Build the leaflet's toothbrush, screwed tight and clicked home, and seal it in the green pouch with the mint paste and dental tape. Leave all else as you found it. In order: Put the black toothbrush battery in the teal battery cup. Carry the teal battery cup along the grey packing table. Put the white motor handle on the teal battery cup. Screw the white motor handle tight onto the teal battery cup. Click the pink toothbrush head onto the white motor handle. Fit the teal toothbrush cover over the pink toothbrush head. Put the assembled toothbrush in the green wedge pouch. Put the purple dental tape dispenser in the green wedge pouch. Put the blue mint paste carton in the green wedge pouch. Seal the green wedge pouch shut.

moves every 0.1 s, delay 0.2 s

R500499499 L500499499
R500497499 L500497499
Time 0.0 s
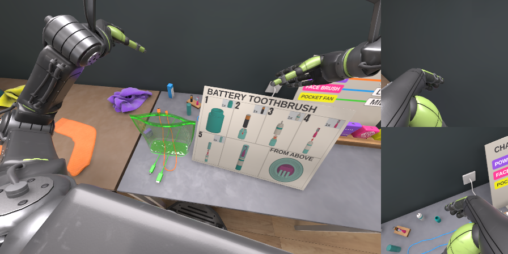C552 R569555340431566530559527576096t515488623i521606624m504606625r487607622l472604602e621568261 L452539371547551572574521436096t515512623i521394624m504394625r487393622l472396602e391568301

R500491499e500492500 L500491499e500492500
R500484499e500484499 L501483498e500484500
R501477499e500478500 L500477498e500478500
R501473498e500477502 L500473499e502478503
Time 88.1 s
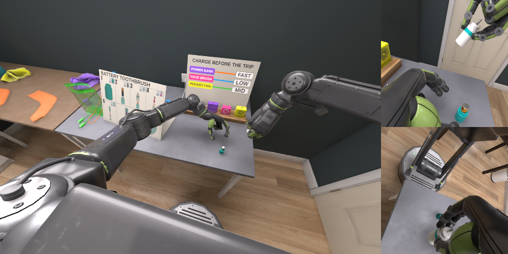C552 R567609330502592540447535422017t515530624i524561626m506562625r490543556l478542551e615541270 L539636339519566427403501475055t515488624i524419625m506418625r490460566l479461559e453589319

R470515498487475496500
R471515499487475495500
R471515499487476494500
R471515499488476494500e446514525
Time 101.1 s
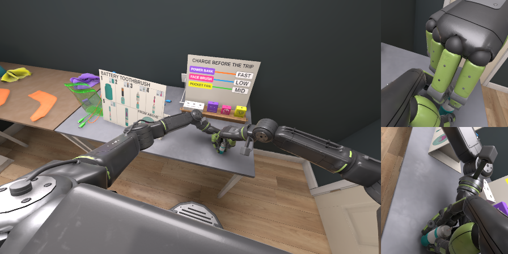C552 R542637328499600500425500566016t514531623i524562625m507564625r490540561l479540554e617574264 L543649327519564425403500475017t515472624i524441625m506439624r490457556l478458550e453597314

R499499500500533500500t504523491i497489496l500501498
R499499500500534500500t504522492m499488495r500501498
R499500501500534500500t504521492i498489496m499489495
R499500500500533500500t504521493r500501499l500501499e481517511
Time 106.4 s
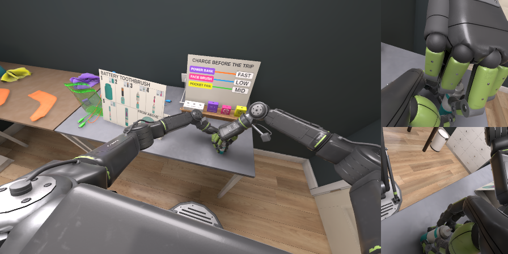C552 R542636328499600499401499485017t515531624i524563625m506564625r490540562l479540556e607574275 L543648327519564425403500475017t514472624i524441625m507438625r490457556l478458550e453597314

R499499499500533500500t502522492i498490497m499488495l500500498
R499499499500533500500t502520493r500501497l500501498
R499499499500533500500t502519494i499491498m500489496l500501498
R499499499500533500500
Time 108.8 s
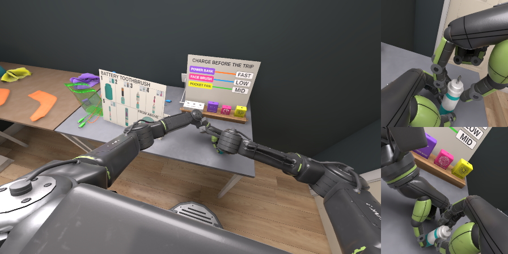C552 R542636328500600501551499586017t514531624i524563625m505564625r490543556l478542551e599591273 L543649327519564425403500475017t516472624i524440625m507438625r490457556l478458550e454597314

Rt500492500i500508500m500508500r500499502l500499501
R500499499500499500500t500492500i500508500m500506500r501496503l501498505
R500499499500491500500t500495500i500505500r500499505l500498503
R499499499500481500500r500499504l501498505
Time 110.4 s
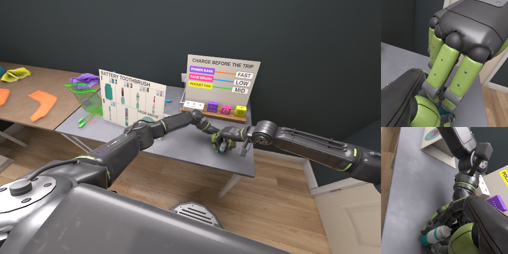C552 R542636328500600500425500566035t515522624i524572625m507572625r490540566l479540559e617568266 L543649327519564425403500475017t515472624i524441625m507439624r490457556l478458550e453597314

R499499499500465500500
R499499499500464500500
R499498499500467501500
R499499499500473500500e483502516
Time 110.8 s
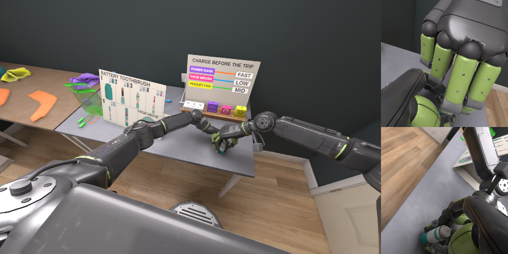C552 R543636328500600500402500522035t515522624i524572625m507572625r490540566l479540559e613569270 L543649327519564425403500475017t515472624i524441625m507439624r490457556l478458550e453597314

R499499499500482500500
R499498499500492500500
R500499499
hold
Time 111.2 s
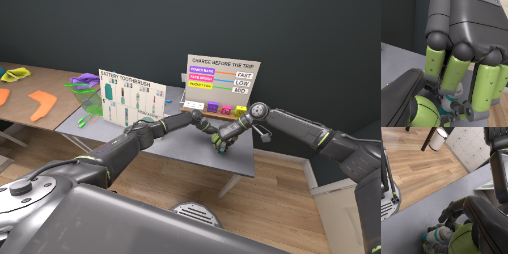C552 R542636328499600499402499481035t515522624i524572625m507572625r490540566l479540559e607571276 L543649327519564425403500475017t515472624i524441625m507439624r490457556l478458550e453597314

hold
Rt500510500i500490500m500490500
Rt500512500i500489500m500489500
Rt500502500i499499500m500499500
Rt501511497i499496499m499496498r500500498l500500499
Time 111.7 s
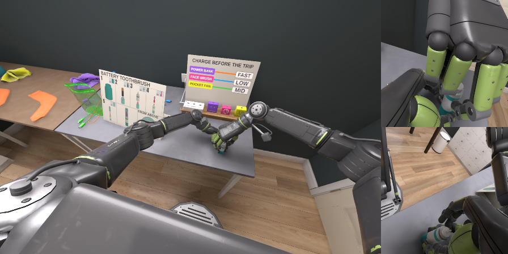C552 R542636328499600499402499480035t515522624i524572625m507572625r490540566l479540559e607571277 L543649327519564425403500475017t515472624i524441625m507439624r490457556l478458550e453597314

Rt502521492i498492497m499490495r500500497l500500497
Rt503530488i498485495m499484494
Rt502524491i498488496m499486495r500500497
R499499499500501500500t501517494i499492497m500489496r500500497l501501498 Lt503481495i498508497
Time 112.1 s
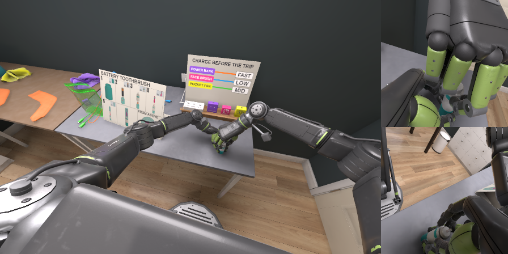C552 R543636328499600499402499480018t516532623i523564625m506565625r490540564l479540558e607571277 L543649327519564425403500475017t515472624i524441625m507439624r490457556l478458550e453597314

R499499499500509500500i499492498l501501498
R499499499500517500500t501518494m500490496r500500497l501501498
R499499499500525500500i499493498l500500498
R500499499500530500500r500501497l500500498e516492486
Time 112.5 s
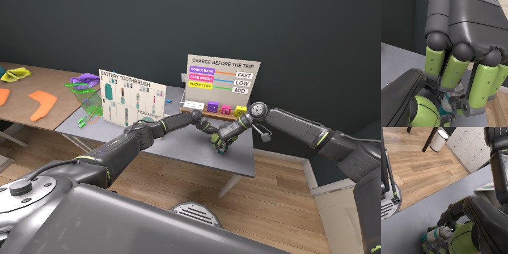C552 R542636328499600499401499486017t515532623i523563624m506564625r490540561l479540555e608571276 L543649327519564425403500475017t515472624i523441625m507439624r490457556l478458550e454597314

R500499499500532500500
R499500499500533500500r500501498l500501498
R499500498500533500500
R499500498500532500500r499501499e507503490
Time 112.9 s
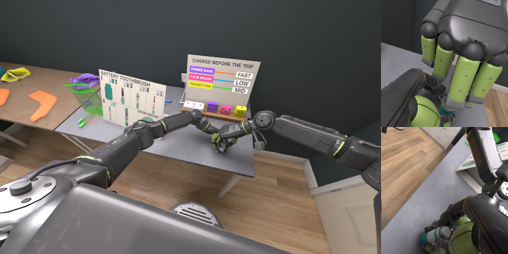C552 R542636328499600499404499528017t515532623i524563625m506565625r490541558l479541553e614568270 L542649328519564425403500475017t515472624i523440625m507439624r490457556l478458550e453597314

R499500499500532500500t502521492i499491497m500488495
R499499499500533500500t502524491i498490497m500487495r499501499
R499500500500533500500t503527489i498488496m499486494r500502499
R499500500500534500500
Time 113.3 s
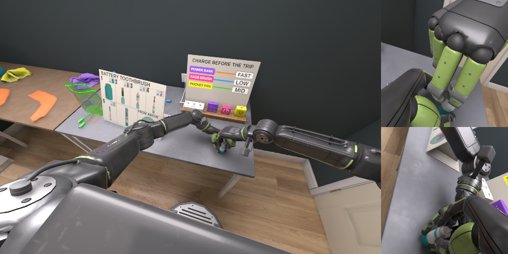C552 R542636328499600500428499570017t515532623i524562625m506564625r490542557l478542551e617568266 L543649327519564425403500475017t515472624i523440625m507439624r490457556l478458550e454597314

R499500500500534500500
R499501500500534500500
R499501500500533500500
R500501500499533500500 Lt501482495
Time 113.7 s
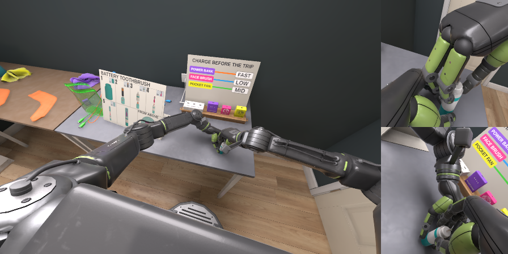C552 R542636328499600501471499596016t515532623i524562625m505564625r490543556l478542551e615577265 L543649328519564425403500475017t516472624i523440625m507439624r490457556l478458550e454597314

R500502500499533499500e476516516
R499502500499533499500
R500502499499528499500e478508516
R500502499499521499500
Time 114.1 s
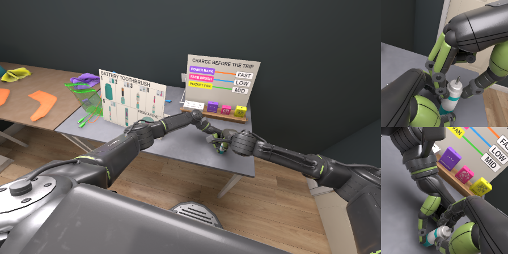C552 R542636328499600501520499598016t515532623i524562625m505564625r490543556l478542551e607585270 L543649328519564425403500475017t516472624i523440625m507439624r490457556l478458550e454597314

R501502499499512499500t503525490
hold
hold
Rt503520493i498491497m500488495
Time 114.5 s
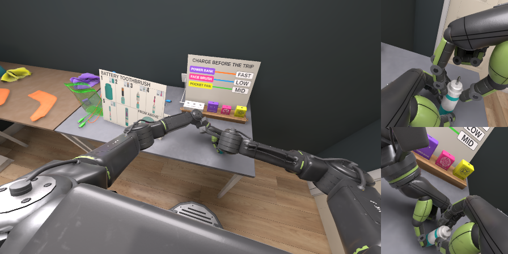C552 R542636328499600502550499587016t514532623i524562625m505565625r490543556l478542551e600588274 L543649328519564425403500475017t515472624i523440625m507438625r490457556l478458550e454597314

Rt501508498i499497499m500495498
Rt500499500i500501500m500501500
Rt500497500i500503500m500503500
Rt500496500i500505500m500505500
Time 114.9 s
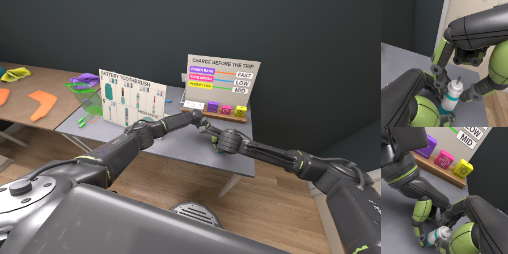C552 R542636328500600502550499586017t514531623i523562625m505565625r490543556l478542551e600588274 L543649328519564425403500475017t515472624i523440625m507438625r490457556l478458550e454597314

R500501499500500501500t501491500i500510500m500509500r500500503l500498502
R501500499504497507500t501490500i500509500m501506500r500497506l501498505
R503500498507493514500t501494501i500506501r500498504l500499504e527499475
R505501497510489522500i500501501r500498506l500499503
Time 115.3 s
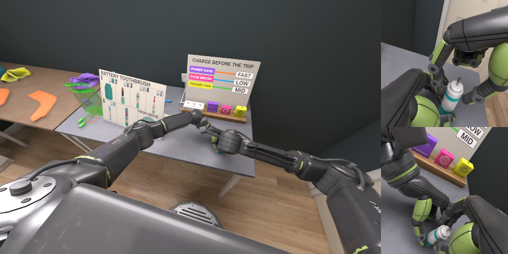C552 R542637328499600501551499586027t514526624i523568625m505570625r490543556l478541551e600588274 L543649327519564425403500475018t515472624i523440625m507438624r490457556l478458550e454597314

R505501497512487527500r500499505l500500502
R505502497512486530500m500501501e535495449
R504503498510486530500l501500502
R502504498507488525500m501503502 Li499507498m499510496
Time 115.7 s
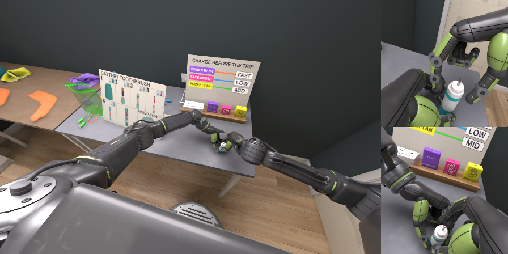C552 R543637328464592514535500593037t515520625i523573626m506572624r490540565l478539556e613588258 L542649328519564425403500475017t515472624i523440625m507438624r490457556l478458550e453597314

R500504499504490520500l500500502
R497503499501494512500m502504502l500500502
hold
Rm501505502
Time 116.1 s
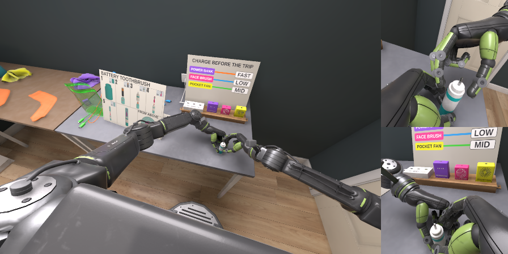C552 R544637328434573515521499598036t515520625i523573626m506571625r490540566l479539558e622585244 L542649328520563425403500474017t516472624i523440625m507439624r490457556l478458550e453597314

Rm501505502
Rt500506500i500494500m500497501
R491501499m500496500
R488500498t500506500i500494500m500495500
Rt500505500i500494500m500495500 Lt500482494m499509496
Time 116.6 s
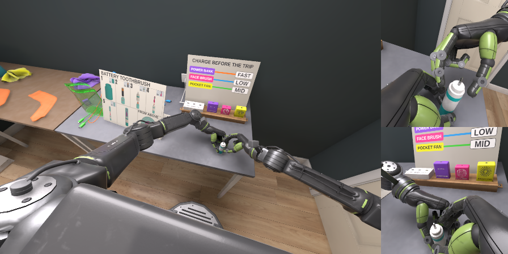C552 R545637328433572515521499598035t515521625i523572626m507571625r490540566l479539560e623585243 L542649328520563425404500474017t516472624i523440625m507439624r490457556l478458550e453597314

R496500499500499500500t500505500i500494500m499500500 Lt499484496i500506498m499507497
Rt500505500i500494500m500501500 Lt499486496i500505498
Rt500501500i500498500m500499500 Lt500483495
Rt500506498i500496498m500495499l500500499 Lt500481494i499506498m500508497
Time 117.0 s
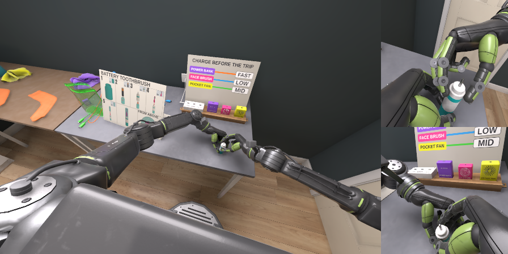C552 R542637327432572514520500598021t515528625i523564626m506566625r490540566l479539560e622586243 L543649327519563425403500475018t515473624i523441625m506439624r490457556l478458550e454597314

Rt501512496i499493497m500492498r500500497l501500497 Lt501480494
Rt502519493i498490496m499490496 Lt501477492i499508497m500510496
Rt503528489i498486495m499486494r500500497 Lt502470489i498512496m499513494
Rt503529489i498486495m499485494r500500497l501500498 Lt502469488i498512495m499514494
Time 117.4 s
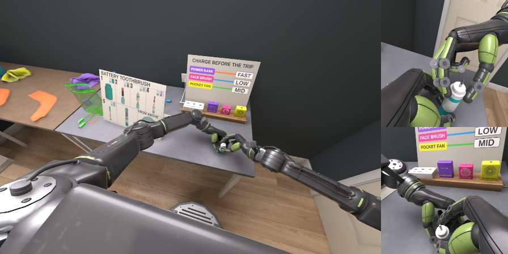C552 R542637327432572514520500598019t515529625i524562626m506565625r490540566l478539559e622586244 L542649328519564425403500475018t515473624i524441625m506439624r490457556l478458550e454597314

Rt503528489i498485495l500500498 Lt502469488i497513495
R498499499500501500500t503528488i497486495r500500497l500500498
R498500498500505500500r500500497l500500498 Lt502468488
R498500498499510500500
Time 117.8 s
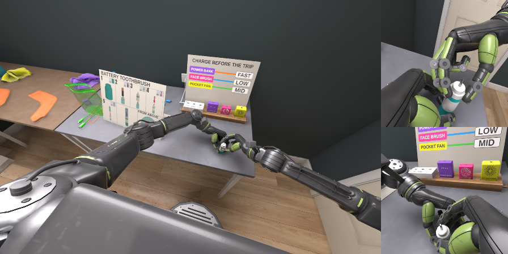C552 R542638327432572514520500598016t515531624i524561625m506565625r490540561l479539555e622586244 L543649327519564425403500475017t515472624i524441625m507439624r490457556l478458550e453597314

R498501498499513501500t503526490r500501498l500501498
R499502498500514501500
R499502498500515500500
R499502498499515500500t504524491i498487495r500501498l500501499
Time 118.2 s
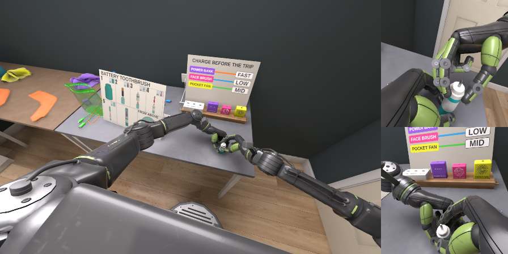C552 R541638327434572520530500596016t514532624i523561625m506565625r490540559l479539554e619592241 L543649327519564425403500475017t514472624i524441625m507439624r490457556l478458550e454597314

R499503498499515500500e487517498 Lt504469488m499516493
R499503498500515500500
R499503498500515500500t505523492m499485494r499502499l500501499
R499503497499516500500
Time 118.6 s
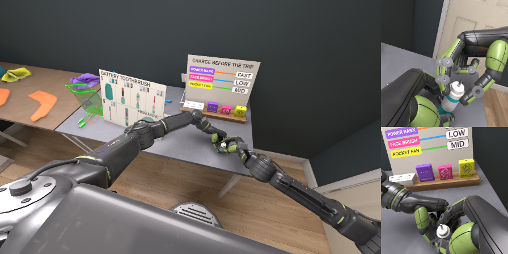C552 R541638328440572536551500586016t514532623i524561625m506566625r490541557l478541552e614600238 L543649328519564425403500475017t513471624i524441625m507438625r490457556l478458550e454597315

R499503497499516500500 Lt505470489m497517491
R499503498499515500500e482516504
R498503498499515500500
R498503498499515500500t506524491i497486495m500483493
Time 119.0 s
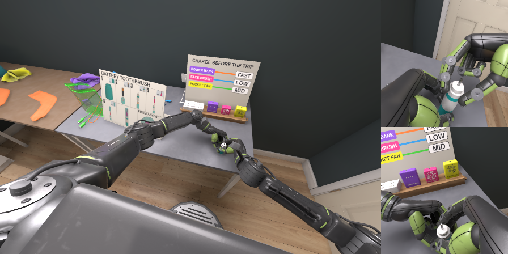C552 R542638327448572547567500574016t514532623i524561625m506566626r490543556l478542551e607608238 L543649328519564425403500476017t513471624i524441625m508438626r490457556l478458550e454597315

R499503497499514500500
R499503497499513500500
R499503498499508500500
Rt505522491i499491496m498483492
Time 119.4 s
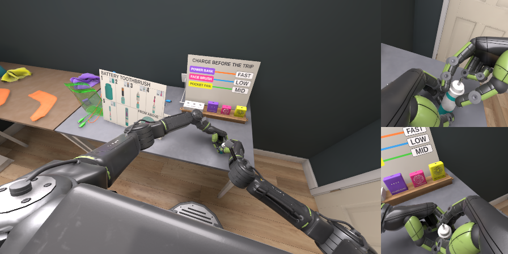C552 R542637328460572557582500557015t513533623i523560625m507566626r490543556l478542551e599614239 L543648327519564425403500476017t513471624i524440625m504438625r490457556l478458550e454597315

Rt505521492i499492497
R500503498499501500500
R500502498499500500500t503515495i499494498m498488495 Lt503477492i498511496m501512495
R500501498499496500500t499503499i500501500m500497499 Lt500492498i499504499m500504499
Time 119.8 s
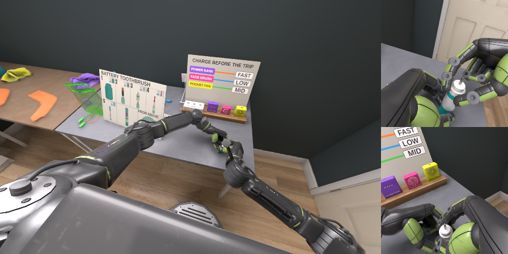C552 R542637328464572560586500552013t515534623i523558624m508565625r490543556l478542551e596616240 L543648327519564425403500476017t514471624i524440625m504439625r490457556l478458550e454597315

R500501498499493500500t497498500i500503501m500501501 Lt499501500i500499500m500498501
R500500499500491500500e515489499 Lt498503500i500497500m499496501
R500499499500492500500t498499500 Lt498504499i500495499m499494500
R501499499500495500500 Lt499514499i501481499m500483500r500500503l500501503
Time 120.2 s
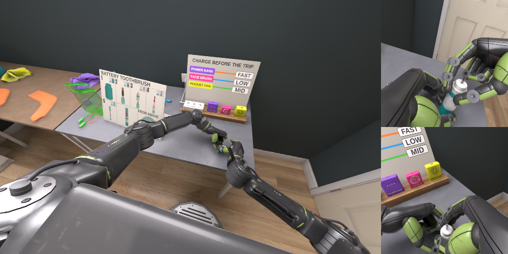C552 R542638327461572558583500556012t517535623i523557624m507566625r490543556l478542551e599614239 L543648327519564425403500475019t516473625i524439626m505439625r490457556l478458550e454597314

Rt499500500 Lt500517499i500478499m501483500r500501504
Lt500511500i500485500m502487500r500502507l501502506
R499498500 Lt500504500r500501504l500501503
Lr499499504
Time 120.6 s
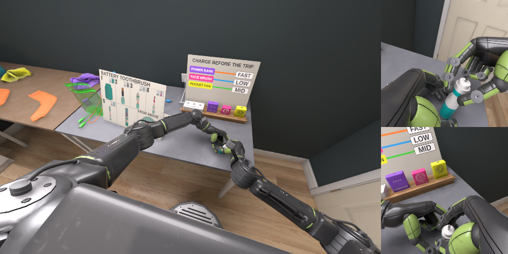C552 R542638327457572554578500562014t516533623i523558624m507566626r490543556l478542551e602612238 L543649328519564425403500475047t515485624i524423625m504424625r490458558l478459553e454597314

Li500501500r500500502l500500502
Lr500500502
hold
Lr500501501l500500502
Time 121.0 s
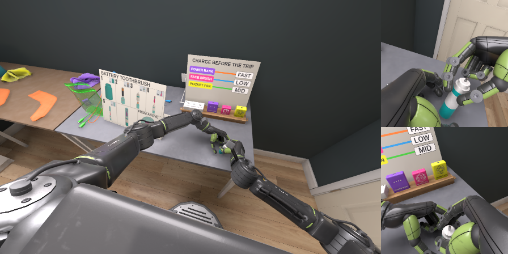C552 R542638327457572554578500562014t515533623i523558624m507566626r490543556l478542551e602612239 L543649328519564425403500475056t514489624i524418625m506419625r490458564l478460557e454597314

L499497500r500501501
L497491508
L495484516r500501501l501500501
L494482519r500500501
L495483517
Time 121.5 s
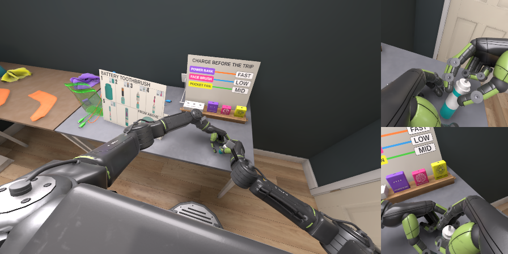C552 R542638327457572554578500562014t515533623i523558624m507566626r490543556l478542551e602612239 L542647329519564425403500475056t514489624i524418625m506419625r490459565l478460559e454596315

L497489510
hold
hold
R497499501497500497500
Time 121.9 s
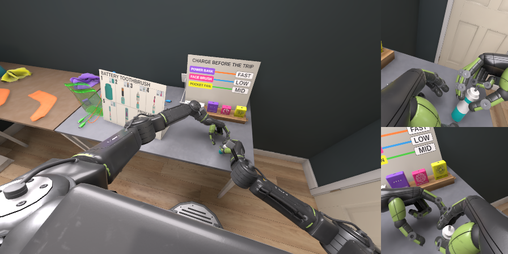C552 R542638327457572554578500562014t515533623i523558624m507566626r490543556l478542551e602612239 L540641336519564425403500475056t514489624i524418625m506418625r490460566l479460560e456592317

R495499503493500494500
R495500504492500494500t500499501i501503501m500498500r500499502l500499502
R496500504493500494500r500498504l501498502
R497499502496500496500l501498502
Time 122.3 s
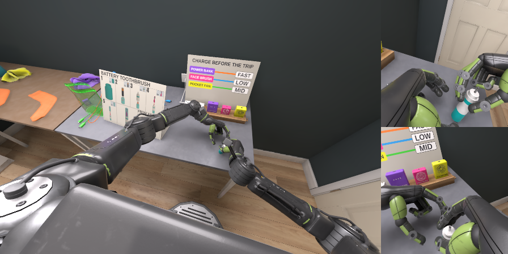C552 R541638328460576551578500562014t515533623i523558624m507566626r490543556l478542551e600612242 L540641336519564425403500475056t514489624i524418625m506418625r490460566l479460560e456592317

Ri500501500l500500502
Rl500500501
hold
Rt500495500i500505500m500505500 Lt501494500i500505500m500505500
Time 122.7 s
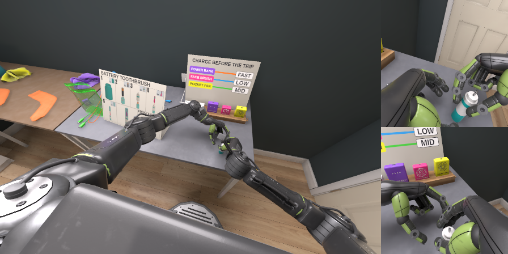C552 R540638329464582545578500562015t515532624i524561625m507564626r490541560l478540553e598612246 L540641336519564425403500475056t514489624i524418625m506418625r490460566l479460560e456592317

Rt500484500i500516500m500515500r500500502l501499502
Ri500516500l501499504 L499499499500499500500i500505500
Rm499509499 Li500501500m500501500
Rt500495500r500500502l500500503 L499498499500500500500t500492500i499504500m500503500r500500498l500500499
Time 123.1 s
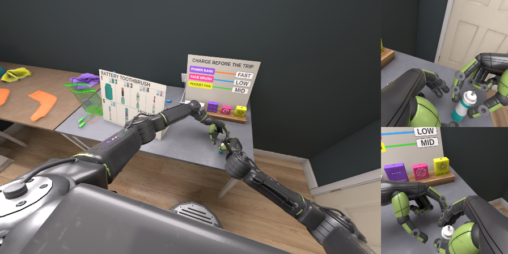C552 R540638329464581546578500562026t515527624i524566625m507569626r490541560l478540554e598612246 L540641336519564425403500475048t515485624i524422625m506422625r490460566l479460560e456592317

Rr500500502 L500498499t500498500i500501500m500501500r500500499l500501500
Rr500500502l500500502 Lt500490499i499505500m500505499r500500498l500500498
Rr500500502 Lt500502500i500500501m501500500r500500501l500500501
Rr500500502
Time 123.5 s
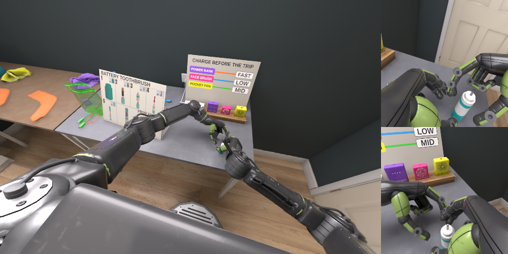C552 R540638329464581546578500562047t515516624i524578625m506578625r490541563l478539558e598612246 L540641336519564425403500475039t515479624i523425625m506425625r490460565l479461559e455592317

Li500498500m500498501l500500501
R500498498
R504490494
R508480489
